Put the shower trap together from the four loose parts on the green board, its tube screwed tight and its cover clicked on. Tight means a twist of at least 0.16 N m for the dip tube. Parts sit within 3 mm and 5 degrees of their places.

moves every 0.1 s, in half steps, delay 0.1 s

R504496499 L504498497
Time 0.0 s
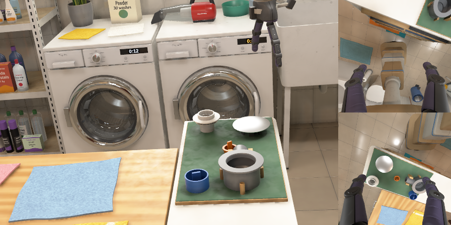C524 R550611573500600500527500404126t500426646i500574647e594521600 L590606474500600500473500596126t500575646i500426647e607528425

B503499506
B509497521
B516495538
B521494548
B521494548
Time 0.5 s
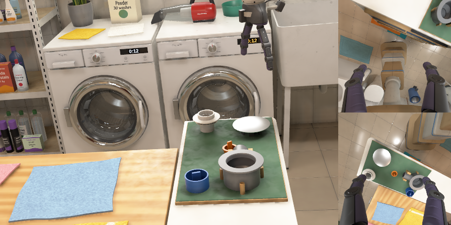C524 R540611565500600500534500406126t500426646i500574647e584521596 L587606469500600500466500594126t500575646i500426647e607528422

B516495536
B508497518
hold
hold
hold
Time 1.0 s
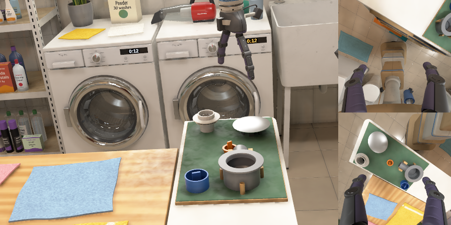C524 R528611555500600500542500409126t500426646i500574647e567521589 L583606463500600500458500591126t500575646i500426647e607528417

R497500494
hold
hold
hold
hold
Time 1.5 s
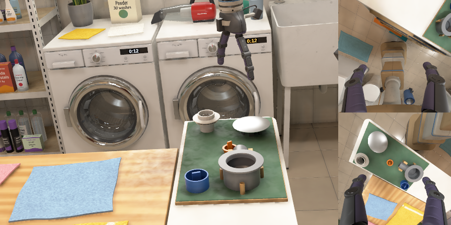C524 R527611554500600500542500409126t500426646i500574647e566521588 L582606463500600500458500591126t500575646i500426647e607528417

hold
hold
hold
R501496504500502500500
R501494514498506500500
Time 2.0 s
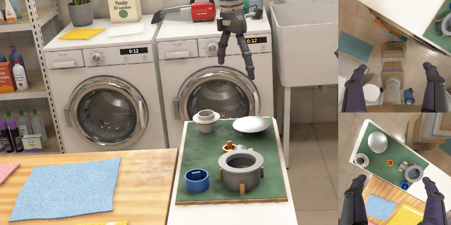C524 R528611554500600500542500409126t500426646i500574647e566521588 L582606463500600500458500591126t500575646i500426647e607528417

R498492523494512503500
R496492531492516503500
R495494540490518502500e522512533
R496496545488522500500e525514534
R499500549486526501500e528524542
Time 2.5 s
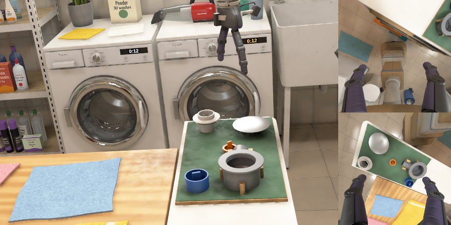C524 R526610562499600493530494405126t500426646i500574647e570524594 L582606463500600500458500591126t500575646i500426647e607528417

R503508548482528499500e529538546
R506518546479528498500e529548546
R511528539477526496500e526556542
R513538524472524493500
R515548505470522489500
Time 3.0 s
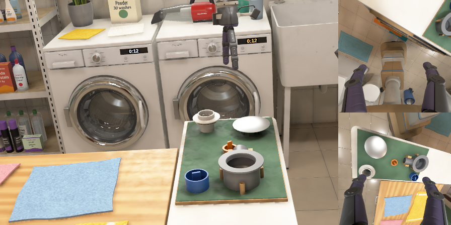C524 R526615573497597475506475403126t500426646i500574647e578534606 L582606463500600500458500591126t500575646i500426647e607528417

R516556485468516490500e503584518
R516562463467512488500e494594511
R513564437465506486500e481602497
R511558415467498486500e468598479
R509550393469490487500e455588464
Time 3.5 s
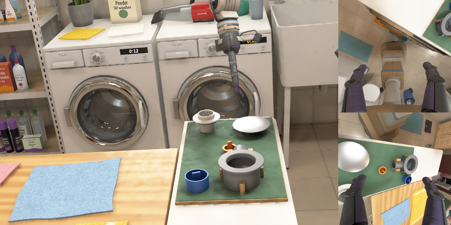C524 R528631564504584447491447416126t500426646i500574647e579557611 L582606463500600500458500591126t500575646i500426647e607528416

R504538375472482489500e443574445
R502524367476478490500e433560431
R498508368482474493500e428540420
R498494368487468498500e424520408
R495482375494466503500e423498400
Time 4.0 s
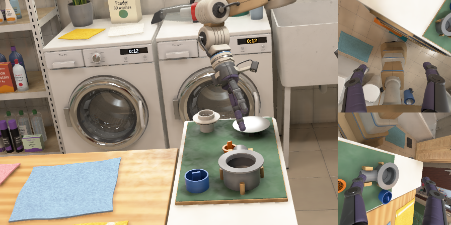C524 R528639531524570433500431428126t500426646i500574647e564574597 L582606463500600500458500591126t500575646i500426647e607528417

R494478387503468506500e430478397
R490490414517476505500e439466397
R486506444531486504500e449460400
R476516470542496505500e459454400
R468514490544502508500e473454407
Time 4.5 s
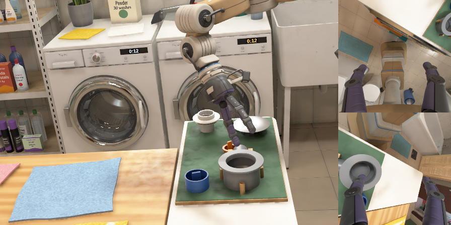C524 R525638509536578449518441422126t500426646i500574647e547569571 L582606463500600500458500591126t500575646i500426647e607528417

R456504504543504514500e480450414
R448492514542506521500e488450425
R444480518539508523500e496454434
R443470521535510526500e499456437
R443464521531510525500e502460443 Le498502502
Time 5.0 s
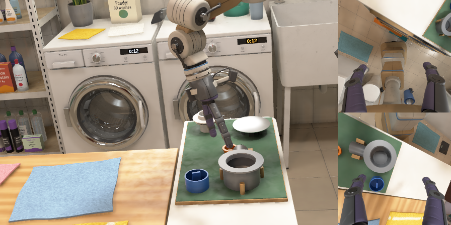C524 R511638512521595479519475405126t500426646i500574647e543556552 L582606463500600500458500591126t500575646i500426647e607528417

R449460520527508524500e504462453
R459464518522506520500e505474460
R466462512517506517500
R477472510513506514500
R489482506508502509500
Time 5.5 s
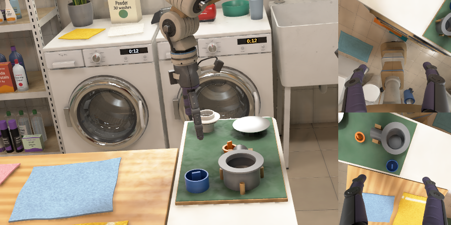C524 R497629517503600498515497401126t500426646i500574647e543547542 L582606463500600500458500591126t500575646i500426647e607528417

hold
hold
hold
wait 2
R510496500
R512494500
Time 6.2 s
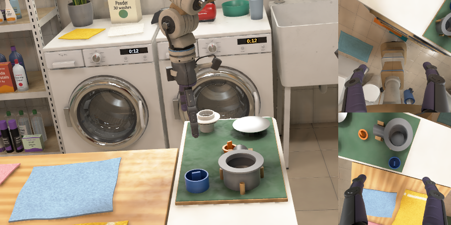C524 R496627518500600500515500401126t500426646i500574647e544546540 L582606463500600500458500591126t500575646i500426647e607528417

R512494500
hold
hold
hold
R506500499t500511500i500489500
R506504501t500512500i500488500
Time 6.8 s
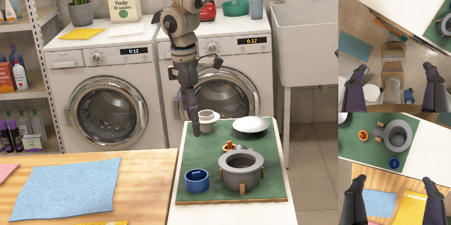C524 R497627518500600500515500401126t500426646i500574647e544545542 L582606463500600500458500591126t500575646i500426647e607528417

R506510501500502502500t500511500i500489500
R506516501t500507499i500490499
R506522499t500506500i500489500
R504524499t500506500i500489500e499512492
R506524499t500506500i500488500
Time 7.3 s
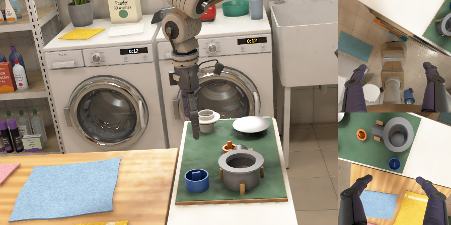C524 R497631518500600500514500401098t500441646i500556647e543547543 L582606463500600500458500591126t500575646i500426647e607528417

R506524499t500507500i500489500
R506526501t500507500i500489500
R504524501t500508500i500488500
R504524501t500508500i500488500
R504524499t500508500i500488500
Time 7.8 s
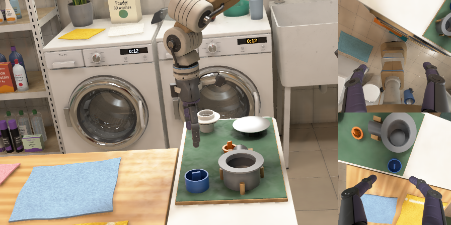C524 R497638518500600500514500401072t500451646i500540647e543551542 L582606463500600500458500591126t500575646i500426647e607528417

R504526499t500508500i500488500
R506526499t500510500i500488500
R506526501t500512500i500487500
R504524501t500512500i500494500
R504524501t500512500i500494500
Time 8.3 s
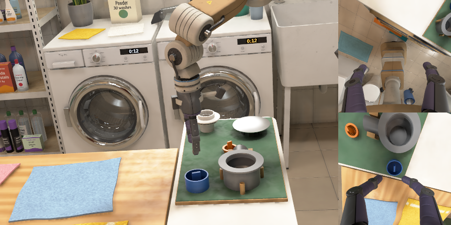C524 R496646518500600500514500401040t500466646i500522647e543556541 L582606463500600500458500591126t500575646i500426647e607528417

R506526499t500513500
R506526499t500503499i500493498
R506528499t500513495i500479491
R504526501t500505499i500493498
R506526501t500514496i500484493
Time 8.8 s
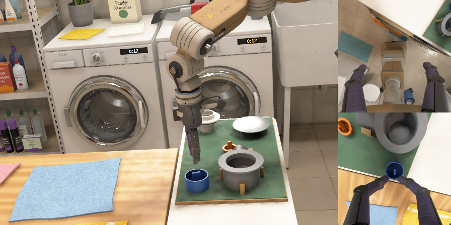C524 R496654518500600500514500401014t500480645i500511645e543561539 L582606463500600500458500591126t500575646i500426647e607528417

R506518501t500498503i500511505
R504510499
hold
hold
R508496501t500499500
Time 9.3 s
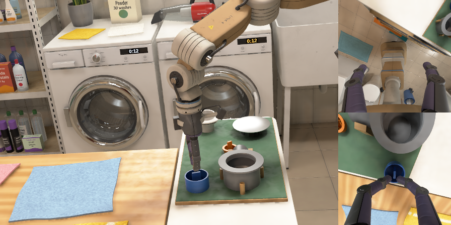C524 R496659518500600500514500401012t500484646i500513646e544565536 L582606463500600500458500591126t500575646i500426647e607528417

hold
Ri500501500
hold
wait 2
R504494501
hold
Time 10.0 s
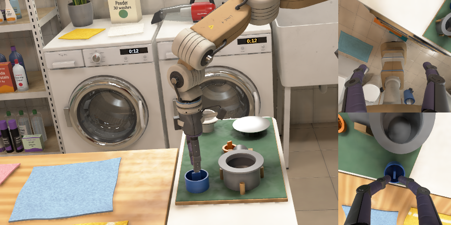C524 R496659518500600500514500401016t500483646i500516647e544565537 L582606463500600500458500591126t500575646i500426647e607528417

hold
R508496501
hold
R508498501
R508504501
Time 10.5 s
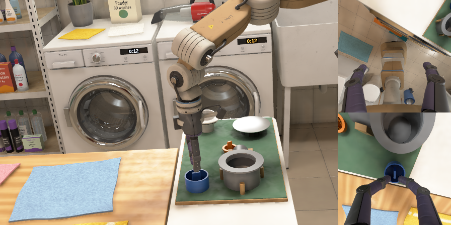C524 R496658518500600500514500401016t500483646i500516647e544565537 L582606463500600500458500591126t500575646i500426647e607528417

R508512501
R508520501
R508520501
R508516501
R506508499
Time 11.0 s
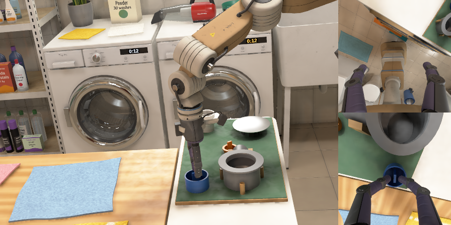C524 R497663518500600500514500401016t500483646i500516647e544569535 L582606463500600500458500591126t500575646i500426647e607528417

hold
hold
hold
Rt500505500i500494500
hold
Rt500505500i500494500
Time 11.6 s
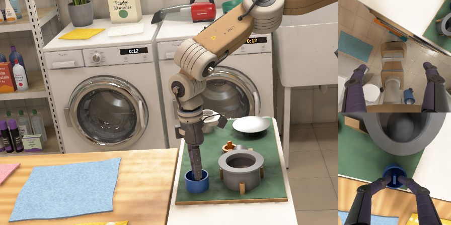C524 R496664518500600500514500401011t500486646i500514647e545570534 L582606463500600500458500591126t500575646i500426647e607528417

Rt500505500i500494500
Rt500505500i500494500
Rt500501500i500498499
Rt500506497i500490495
Rt500512494i500481490
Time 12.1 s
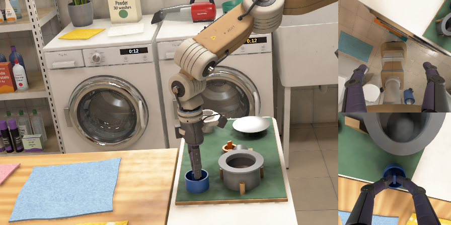C524 R496664518500600500514500401003t500489647i500509648e545570534 L582606463500600500458500591126t500575646i500426647e607528417

Rt500516491i500476486
hold
Rt500516492i500476487
hold
hold
R506488501
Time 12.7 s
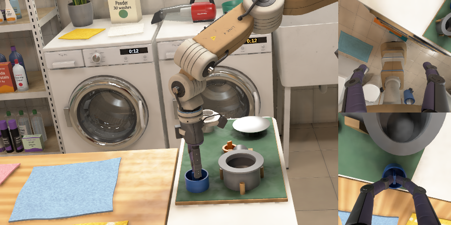C524 R496664518500600500514500401000t500491645i500508646e545570534 L582606463500600500458500591126t500575646i500426647e607528417

R506478501
R509462502
R509450502
R513440502500496500500
R520436500500492500500
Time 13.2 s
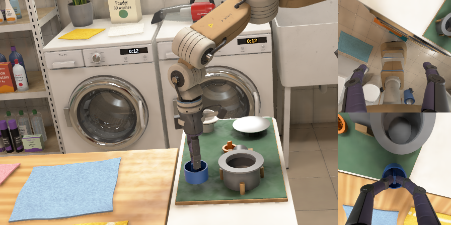C524 R496657518499600500514500401000t500491645i500508646e544565538 L582606463500600500458500591126t500575646i500426647e607528417

R535442502500486498500
R553454502500478498500
R572472505500470498500e503464558
R584484505500466500500e506476556
R588494504502464498500e505488548
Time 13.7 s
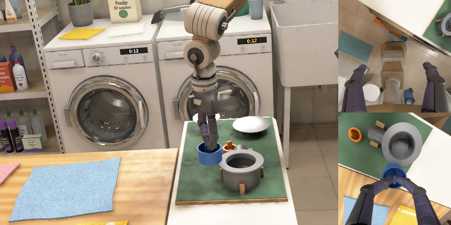C524 R508646519499600500533500405000t500491645i500508646e543553553 L582606463500600500458500591126t500575646i500426647e607528417

R584498503502466498500e505496538
R567504502500474498500e504500524
R549506503500480498500
R529506501
R514504499
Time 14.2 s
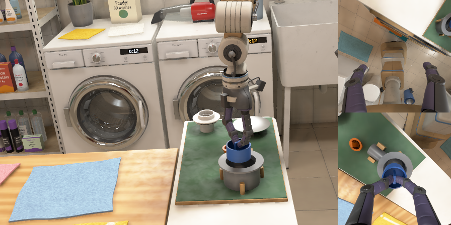C524 R524647520499600500554500416000t500491645i500508646e544551563 L582606463500600500458500591126t500575646i500426647e607528417

R506500499
hold
R504498499500498500500
hold
hold
hold
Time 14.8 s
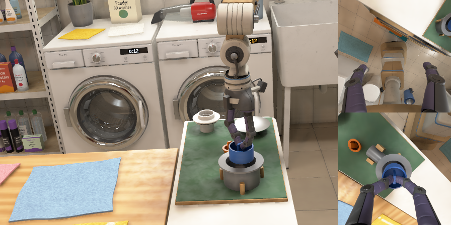C524 R525648520500600500555500417000t500491645i500508646e544552563 L582606463500600500458500591126t500575646i500426647e607528417

hold
R502496500
R500496498
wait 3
R504502499
R502510500
